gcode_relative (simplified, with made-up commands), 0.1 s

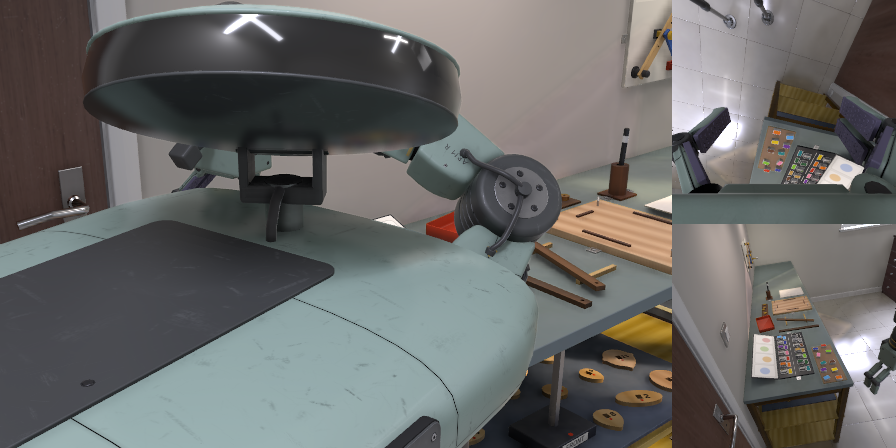R 405 289 307, 0 0 -100, 0 100 0, 120. Base. Camera -306 -388 685, 75 56 -34, 59 -80 -1

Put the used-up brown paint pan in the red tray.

M100 (base) 9.5 -13.1 0.9
